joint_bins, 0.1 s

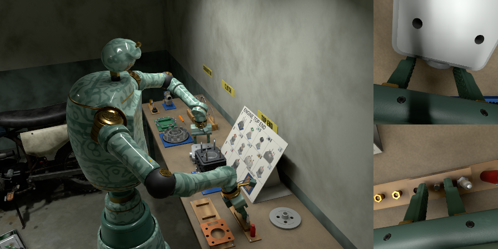R joints 73 51 -92 92 -136 61 18, 546 -280 46, 36 10 -93, 28 -96 1, 26. L joints 69 60 -92 108 -137 83 121, 405 299 30, 1 0 -100, -100 -3 -1, 58. Torso joints 353. Base. Camera 380 -1330 976, -3 89 -45, 100 0 -6

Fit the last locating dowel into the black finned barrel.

128 128 128 128 128 128 128 60 132 132 131 132 134 131 123 134 128 128 128 128
